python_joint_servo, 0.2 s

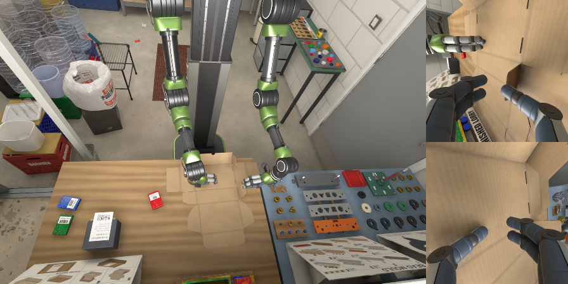R joints -12 17 59 3 -83 -79, 509 -32 831, -11 66 -74, 8 75 66, 28, tips 0 -22 145, 12 23 147, -12 23 147. L joints 7 18 64 14 -81 -99, 567 144 886, 3 -80 -59, 2 60 -80, 21, tips 0 15 143, 12 -23 147, -12 -24 147. Torso joints 767. Base. Camera 927 -197 1853, -54 17 -82, 13 98 12
right.servo_j([-0.201, 0.296, 1.032, 0.053, -1.456, -1.385])
right.gripper.move(0.028)
right.move_thumb(0.000, -0.022, 0.145)
right.move_index(0.012, 0.023, 0.147)
right.move_middle(-0.012, 0.023, 0.147)
left.servo_j([0.125, 0.310, 1.110, 0.240, -1.417, -1.726])
left.gripper.move(0.021)
left.move_thumb(0.000, 0.015, 0.143)
left.move_index(0.012, -0.023, 0.147)
left.move_middle(-0.012, -0.024, 0.147)
torso.move(0.767)
base.move(0.000, 0.000, 0.000)

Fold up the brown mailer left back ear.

right.servo_j([-0.198, 0.303, 0.991, 0.062, -1.425, -1.394])
right.gripper.move(0.056)
right.move_thumb(0.000, -0.051, 0.148)
right.move_index(0.012, 0.023, 0.146)
right.move_middle(-0.012, 0.023, 0.146)
left.servo_j([0.040, 0.299, 1.141, 0.237, -1.418, -1.637])
left.gripper.move(0.027)
left.move_thumb(0.000, 0.022, 0.146)
torso.move(0.766)
